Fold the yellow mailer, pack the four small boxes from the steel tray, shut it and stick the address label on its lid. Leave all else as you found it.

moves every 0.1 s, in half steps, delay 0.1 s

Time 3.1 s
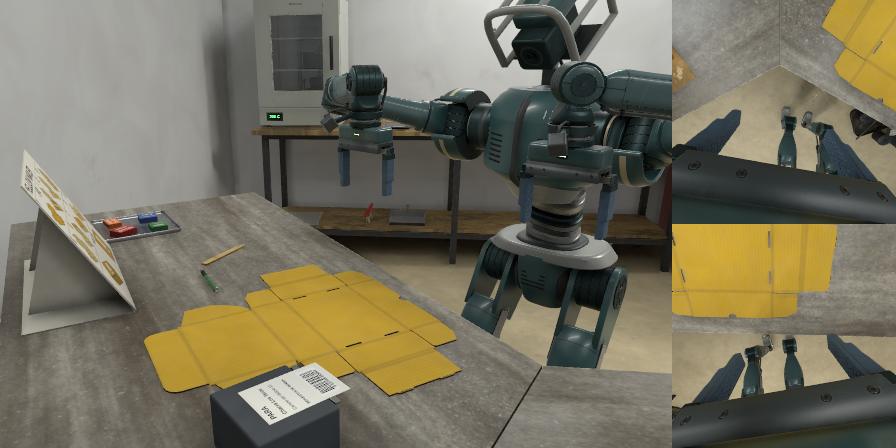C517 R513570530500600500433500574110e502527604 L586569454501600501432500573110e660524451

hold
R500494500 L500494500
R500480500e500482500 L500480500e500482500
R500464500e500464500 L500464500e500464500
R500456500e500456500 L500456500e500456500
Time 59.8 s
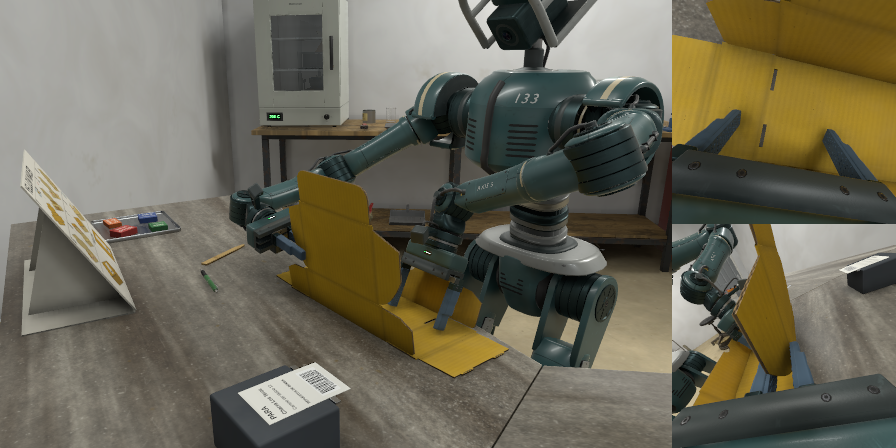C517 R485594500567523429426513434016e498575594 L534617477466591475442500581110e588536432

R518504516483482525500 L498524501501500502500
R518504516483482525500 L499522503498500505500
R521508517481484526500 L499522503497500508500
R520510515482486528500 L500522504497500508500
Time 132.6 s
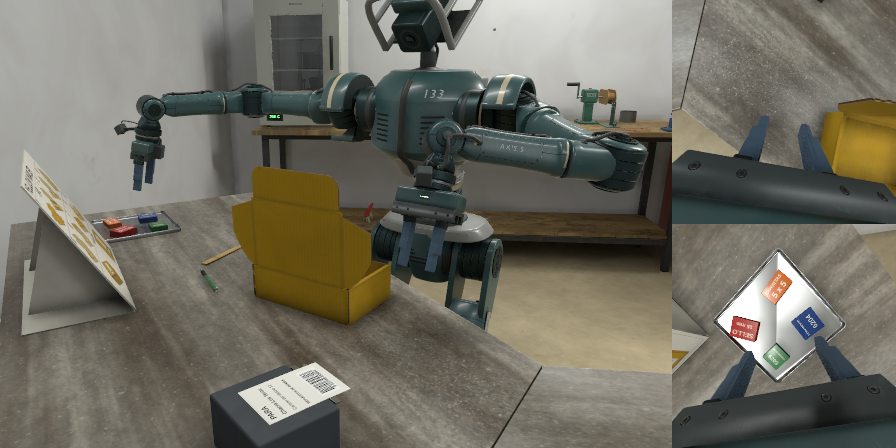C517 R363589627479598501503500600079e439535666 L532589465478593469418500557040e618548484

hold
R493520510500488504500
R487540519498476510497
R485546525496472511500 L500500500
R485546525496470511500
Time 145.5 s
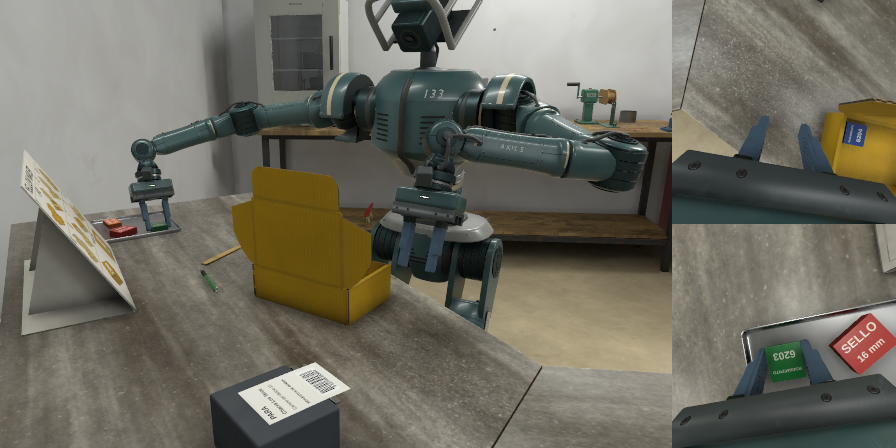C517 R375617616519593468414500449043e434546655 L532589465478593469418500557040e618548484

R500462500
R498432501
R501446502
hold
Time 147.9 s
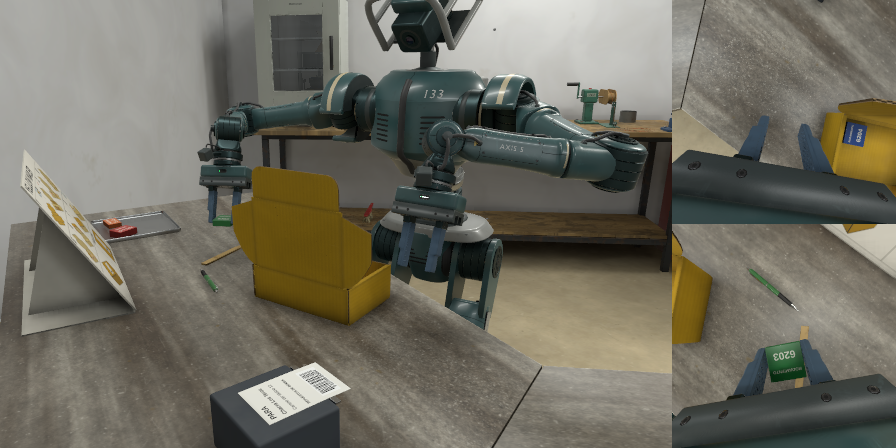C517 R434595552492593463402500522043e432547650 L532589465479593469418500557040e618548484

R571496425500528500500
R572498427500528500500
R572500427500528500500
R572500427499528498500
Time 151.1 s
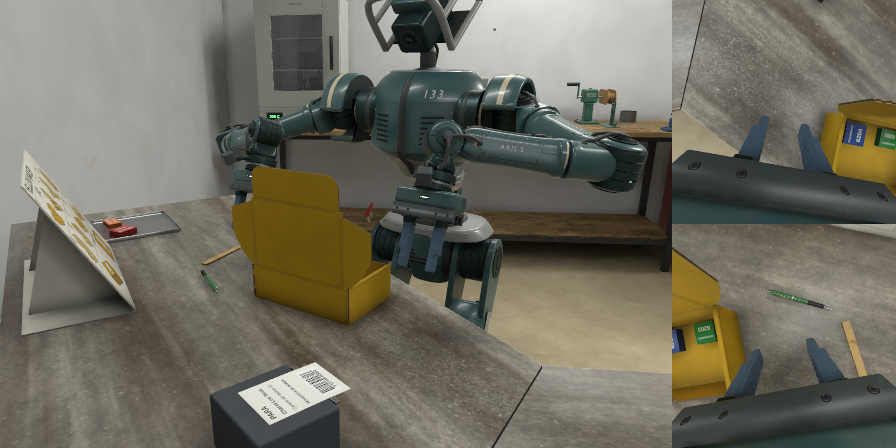C517 R447594539479593469417500556058e431559621 L532589465478593469418500558040e618548484

R419502564500498500500
R415504559500498500500
R413504556500498500500
R413502556500498500500
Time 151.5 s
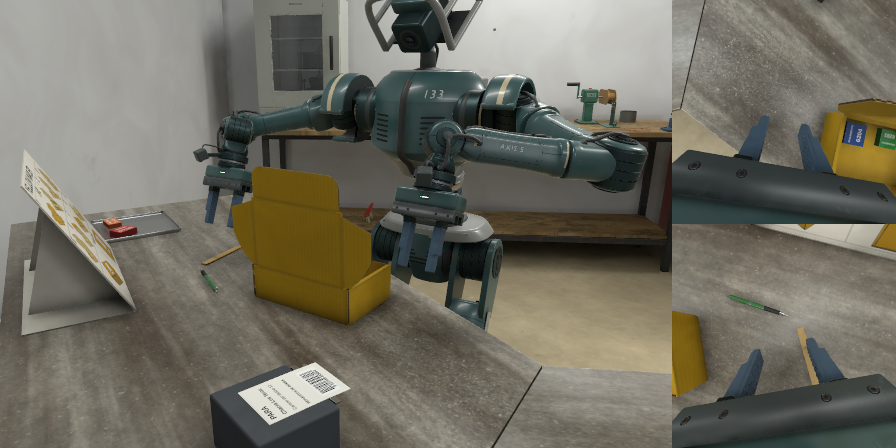C517 R429595552480593468416500554058e431552642 L532589465478593469418500558040e618548484

R412504558500498500500
R414504557500498500500
R415502555500498500500
R413504556500498500500
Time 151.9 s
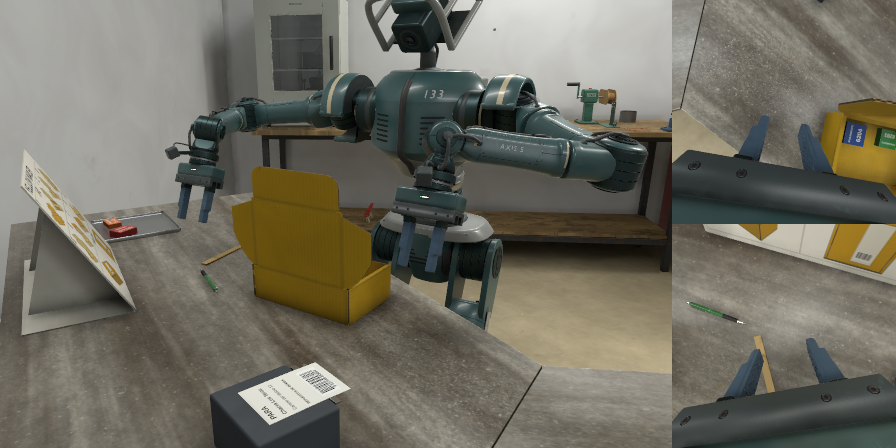C517 R409596565480593468415500552058e434544656 L532589465478593469418500558040e618548484

R413504556500498500500
R414504557500496500500
R412502558
R412502557
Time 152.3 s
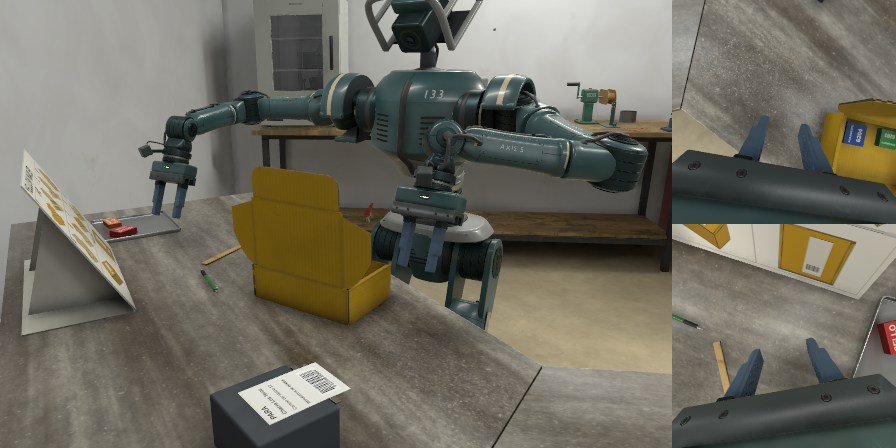C517 R390597578482593467413500550058e437539661 L532589465478593469418500558040e618548484

R413502556501498502500
R413504556501496502500
R412504557
R412504557500498500500e486518469
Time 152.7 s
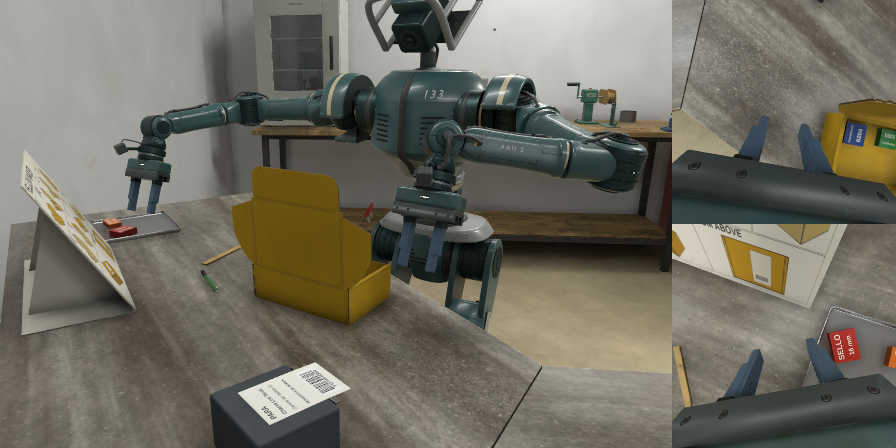C517 R371597591482593467413500548058e436540660 L532589465478593469418500558040e618548484

R412502557501498502500e480520456
R416500552501498502500e479522446
R451502532
hold
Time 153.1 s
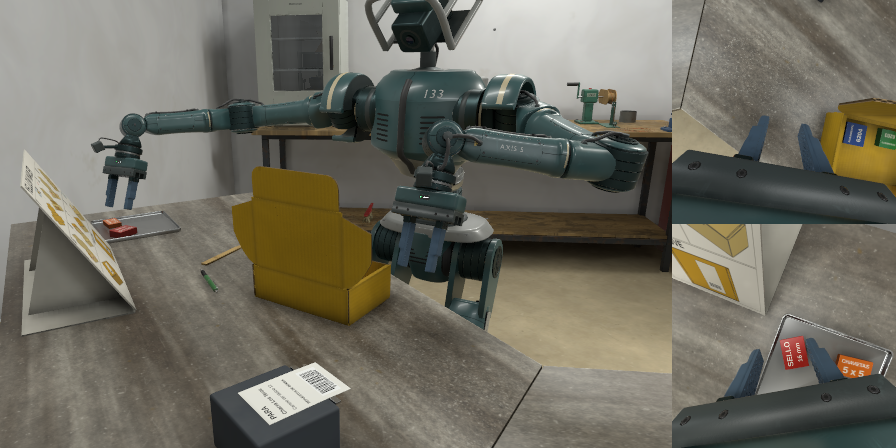C517 R353598603483593467412501547058e433545651 L532589465478593469418500557040e618548484

R498500501501500502500
hold
hold
R498544501
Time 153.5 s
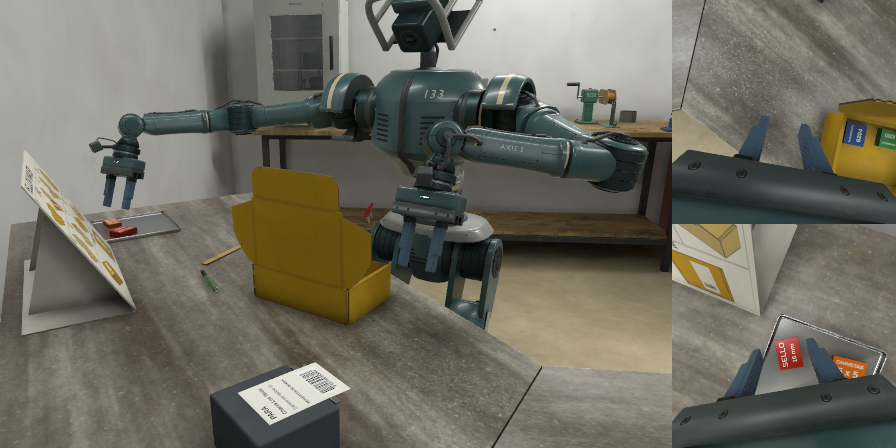C517 R353598603483593467412500547058e432545649 L532589465478593469418500557040e618548484

R499582503
R501576502
R498546501500502500500
R500534500
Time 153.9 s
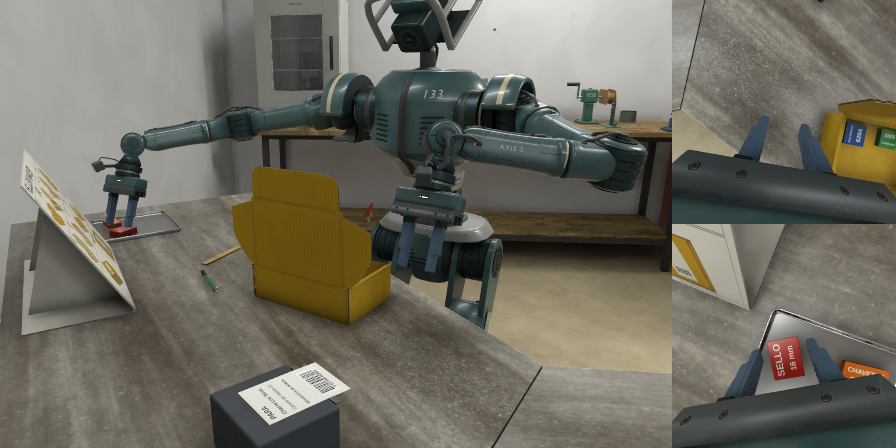C517 R352611604482593467412500547058e432549648 L532589465478593469418500558040e618548484

R502532499
R500520500
hold
hold
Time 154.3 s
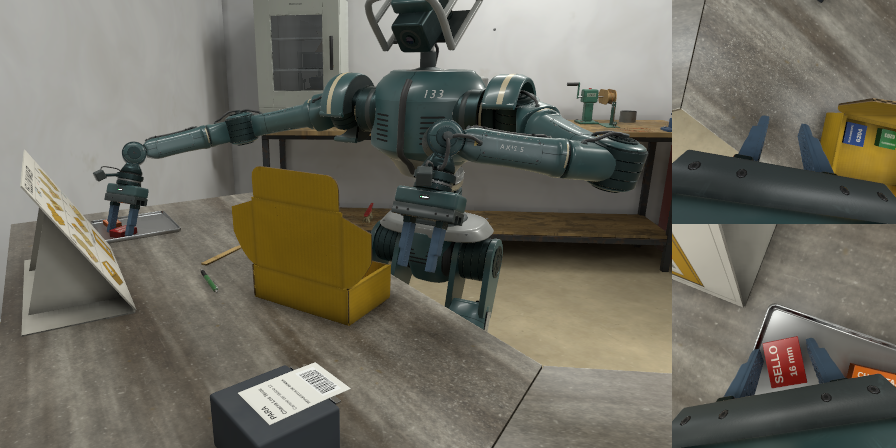C517 R353616604482593467412500548058e432552646 L532589465478593469418500558040e618548484

R500502500500500500471
hold
hold
hold
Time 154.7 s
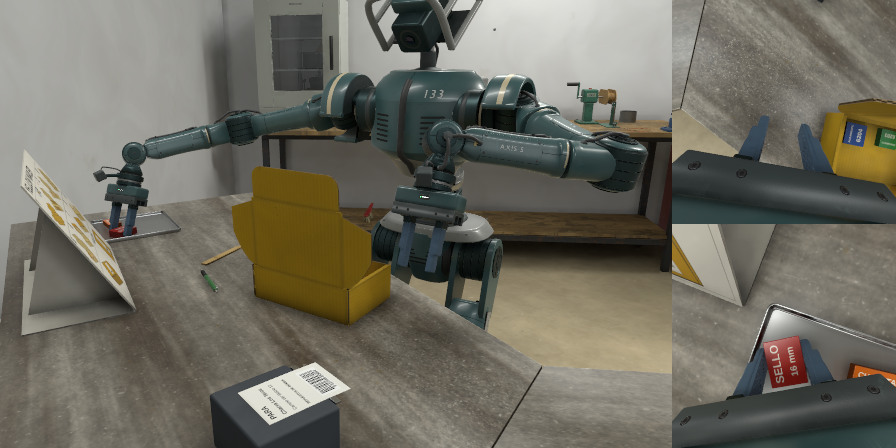C517 R353617604482593467412500548044e432552646 L532589465478593469418500557040e618548484

R500492500
R500460500
R500432500
R501446502
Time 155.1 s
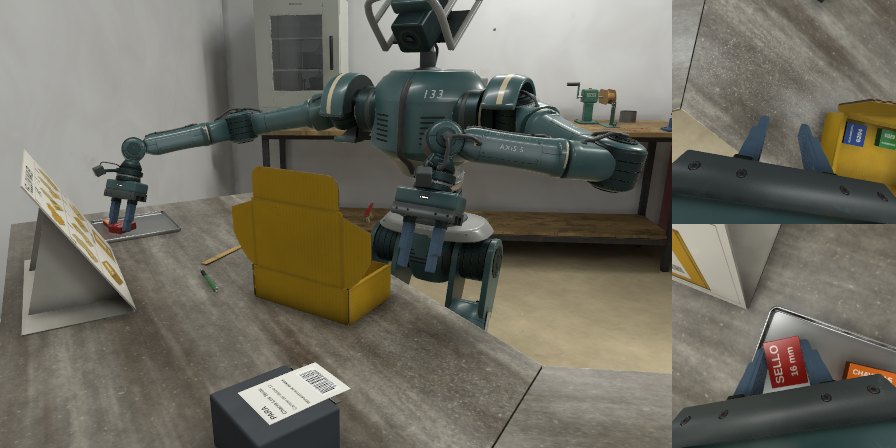C517 R353611604482593467412500548043e432551647 L532589465479593469418500557040e618548484

hold
hold
hold
R514470491
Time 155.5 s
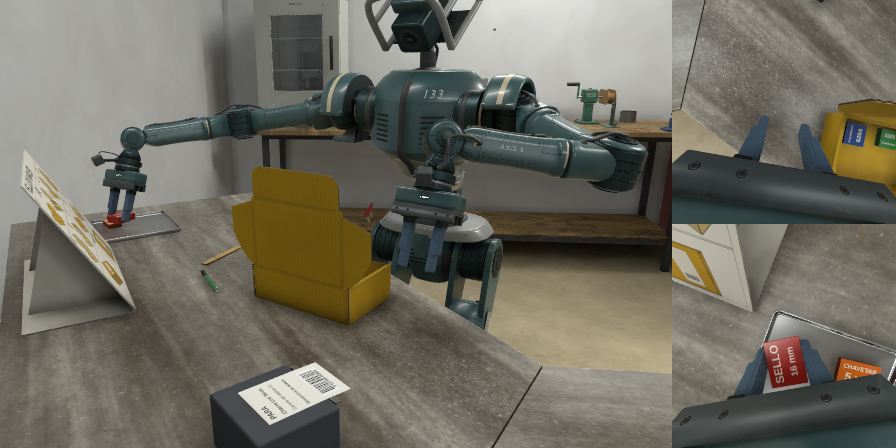C517 R353607604482593467412500548043e432548649 L532589465478593469418500557040e618548484

R529444482
R555454466
R576482449500502500500
R588498442
